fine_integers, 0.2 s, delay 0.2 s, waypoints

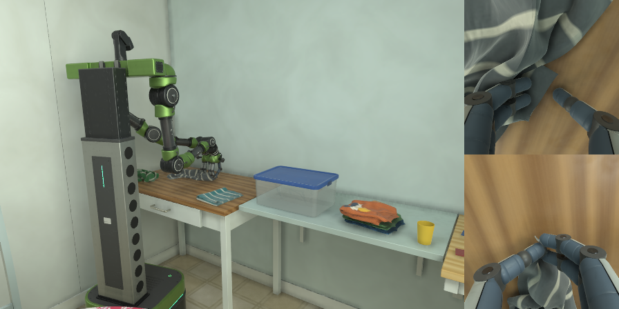R 492 -306 827, -7 3 -100, -92 38 7, 0, tips 0 -5 141, 12 6 144, -12 6 144. L 629 -176 797, -3 0 -100, 99 -10 -3, 26, tips 0 23 145, 12 -21 147, -12 -21 146. Base. Camera -1444 -1243 1400, 90 38 -20, 38 -92 -2
49214,-30619,82670,17319,-25751,-963,0,0,-514,14112,1152,604,14406,-1151,645,14443,62865,-17583,79748,-23161,-20894,399,2639,0,2265,14539,1152,-2114,14682,-1151,-2055,14640,0,0,0

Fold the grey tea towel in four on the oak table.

49226,-30559,82701,17282,-25708,-843,0,0,1032,13274,1152,-756,13713,-1151,-840,13739,62419,-17551,79348,-22792,-20569,976,1402,0,1259,14184,1151,-1301,14382,-1151,-1367,14439,-105,-28,-2
